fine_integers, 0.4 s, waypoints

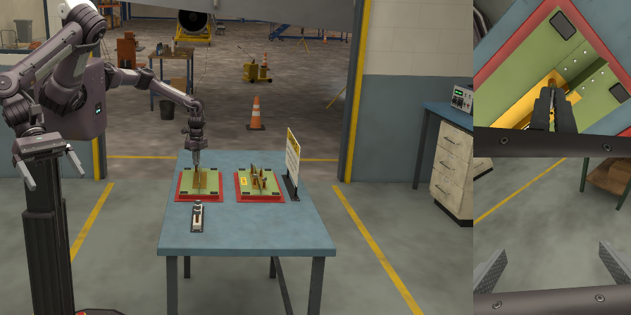R 226 -672 445, 59 -54 -60, -67 -74 1, 110. L 443 504 91, 0 0 -100, 70 71 0, 5. Base. Camera 653 -1698 853, 0 95 -31, 100 2 3
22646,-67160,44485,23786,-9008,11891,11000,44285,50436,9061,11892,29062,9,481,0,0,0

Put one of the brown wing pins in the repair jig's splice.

22704,-67110,44524,23782,-9004,11896,11000,44240,50337,8782,23176,21184,-6,0,-3,-1,-3
